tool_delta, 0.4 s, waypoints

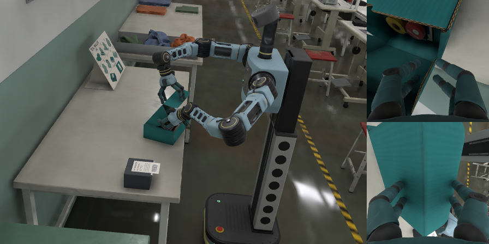R 18 830 1739, 33 94 -11, 89 -35 -30, 90, tips 19 -53 131, 19 53 131, -19 53 131, -19 -53 131. L -21 900 1635, -60 57 56, -41 39 -83, 25, tips 18 23 131, 19 -19 131, -19 -24 131, -19 19 131. Base. Camera 1807, 4 48 87, 100 -8 0

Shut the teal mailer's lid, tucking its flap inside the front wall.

R500500500500500500497t500500500i500499500m500500500r500502501 L534513447501500501479t500496500i500500500m500504500r500500500 B500500500
